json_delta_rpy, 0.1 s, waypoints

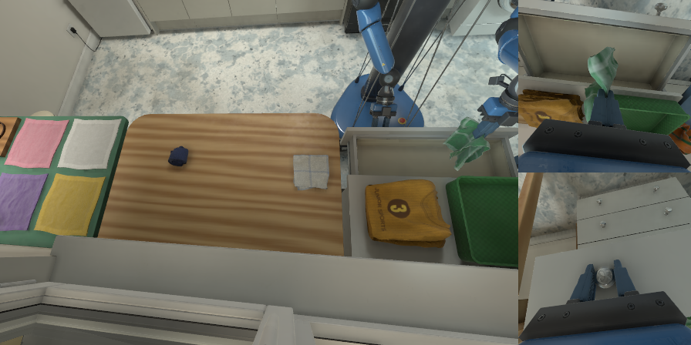R 365 -147 33, 72 -1 -69, 1 100 0, 34. L 509 56 288, 26 -2 -97, 7 100 0, 3. Base. Camera 904 -535 1028, -31 -14 -94, -7 99 -12

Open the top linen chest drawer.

{"right": {"position": {"x": -4.4, "y": 1.8, "z": -0.3}, "rotation": {"roll": 0.3, "pitch": 0.4, "yaw": 0.2}, "grip": 0.00}, "left": {"position": {"x": -0.6, "y": 0.4, "z": 0.0}, "rotation": {"roll": 0.1, "pitch": 0.8, "yaw": 0.0}, "grip": 0.04}, "base": {"forward": 0.2, "left": -0.2, "turn_left": 0.0}}
